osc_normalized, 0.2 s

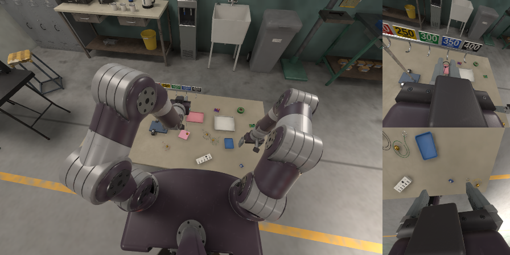R 389 -333 980, 0 0 -100, 0 -100 0, 94. L 497 72 1258, 90 -9 -42, -10 -100 2, 17. Base. Camera 10 3 1793, 51 3 -86, 6 -100 0

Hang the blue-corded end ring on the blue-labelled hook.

[-0.001, -0.002, 0.000, 0.000, 0.000, 0.000, -1.00, -0.007, -0.032, 0.002, 0.000, 0.000, 0.000, 0.77, 0.000, 0.000, 0.000]
